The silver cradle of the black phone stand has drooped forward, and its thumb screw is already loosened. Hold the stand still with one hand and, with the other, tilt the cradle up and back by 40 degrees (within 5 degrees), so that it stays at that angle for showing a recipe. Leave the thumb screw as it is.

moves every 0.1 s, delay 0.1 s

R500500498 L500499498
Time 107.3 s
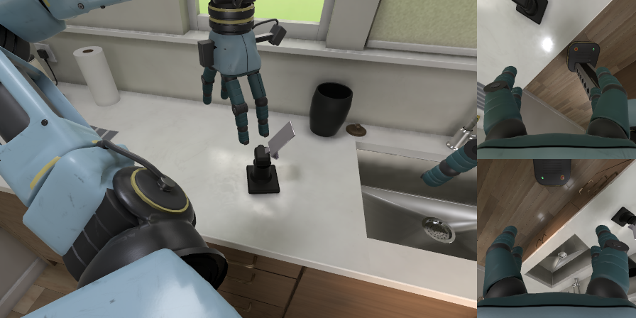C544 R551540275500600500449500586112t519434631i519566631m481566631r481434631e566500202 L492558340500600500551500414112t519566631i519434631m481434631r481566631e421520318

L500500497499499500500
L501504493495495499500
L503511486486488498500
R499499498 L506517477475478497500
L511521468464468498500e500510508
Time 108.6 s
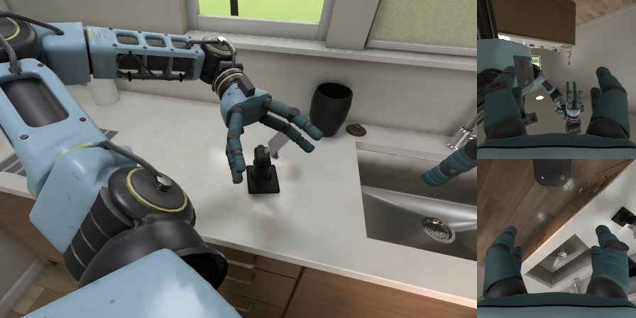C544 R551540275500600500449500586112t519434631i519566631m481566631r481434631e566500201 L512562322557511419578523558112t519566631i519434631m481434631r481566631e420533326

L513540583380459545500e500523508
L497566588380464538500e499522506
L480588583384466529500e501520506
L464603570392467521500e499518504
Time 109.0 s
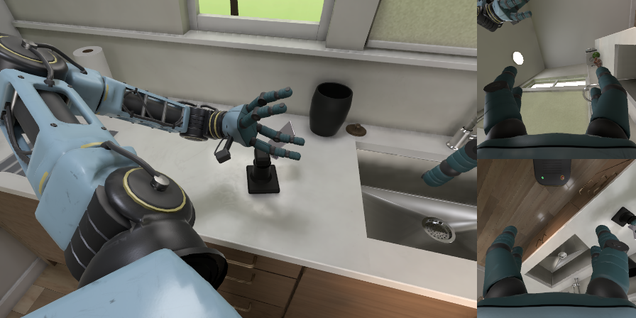C544 R551540275500600500449500586112t519434631i519566631m481566631r481434631e566500201 L517575351593471478526595484112t519566631i519434631m481434631r481566631e420540328

L452607553403467514500e501515504
L445601535417468509500e501512503
L445588519432470505500e501510502
L452569509449475503500e500506501
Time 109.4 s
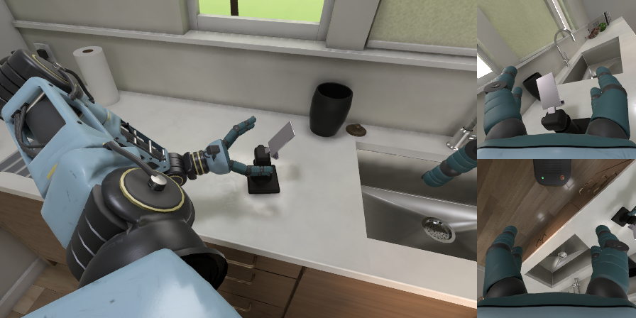C544 R551540275500600500449500586112t519434631i519566631m481566631r481434631e567500201 L502610370593497536535535413112t519566631i519434631m481434631r481566631e421545330

L465547502465481502500e499504500
L479527499481489502500e498501499
hold
hold
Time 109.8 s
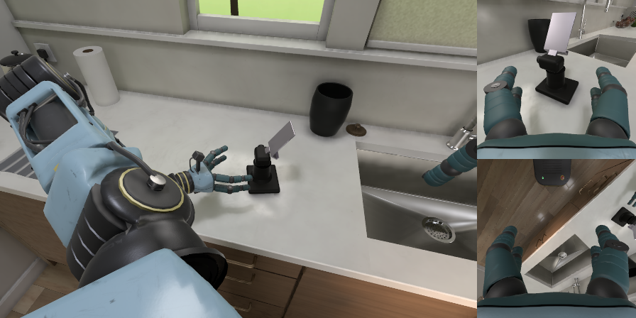C544 R551540275500600500449500586112t519434631i519566631m481566631r481434631e567500201 L490627372584516552553500415112t519566631i519434631m481434631r481566631e421547330

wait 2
L500499499500500500500
hold
L501501500t500488500i500512500m500512500r500488500
L503506501
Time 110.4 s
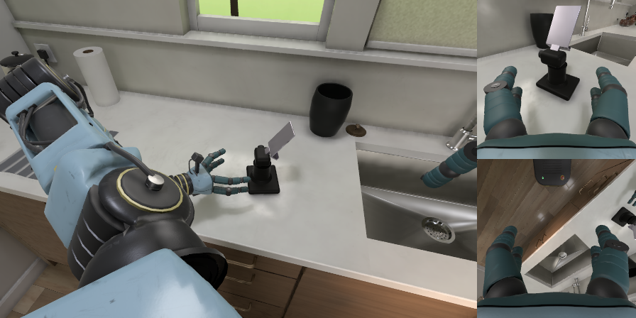C544 R551540275500600500449500586112t519434631i519566631m481566631r481434631e567500201 L490628372583517553553500415105t519560632i519439632m481439632r481561632e421547330

L506513503t500489500i500511500m500511500r500489500
L509519504t500497500i500505501m500505501r500495501
Re499501501 L510522505t500485501i500524501m500524501r500476501e523517519
L510522505t500494501i500508501m500508501r500492501e523517518
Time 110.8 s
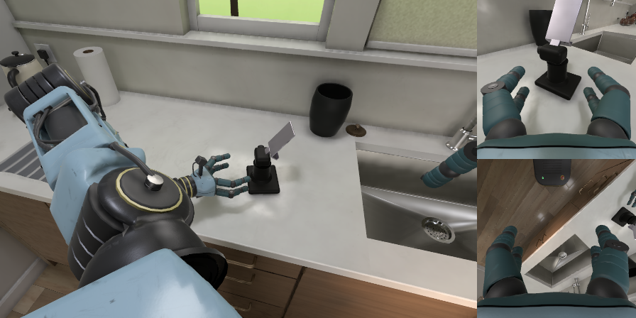C544 R551540275500600500449500586112t519434631i519566631m481566631r481434631e567500201 L493634374584517552553500415077t519548632i519454633m481454633r481546633e426551334

L508519503t500484500i500525499m500525499r500475499e519515514
L506513502t500507499i500490498m500490498r500510498e513512509
L503507500
hold
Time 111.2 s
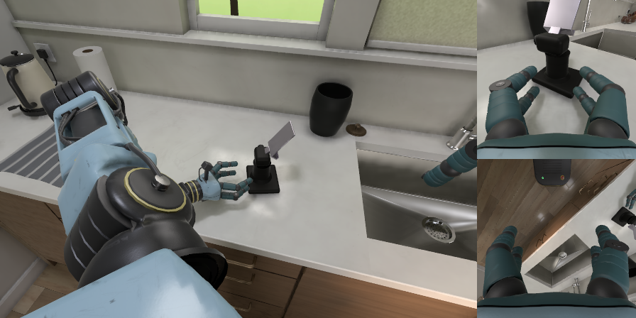C544 R551540275500600500449500586112t519434631i519566631m481566631r481434631e566500201 L495639375583517552553500415076t519548632i519456632m481456632r481544632e431555338

L500501499
hold
hold
hold
hold
